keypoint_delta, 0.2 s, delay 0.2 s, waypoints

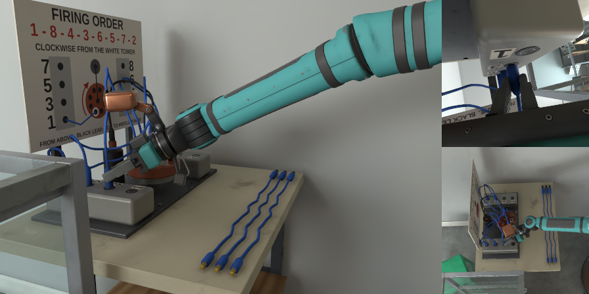R -244 240 772, -88 48 -6, 7 0 -100, 15. Camera 1142, 0 22 97, 100 0 0

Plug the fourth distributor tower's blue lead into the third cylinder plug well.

R499517499502501488500501518
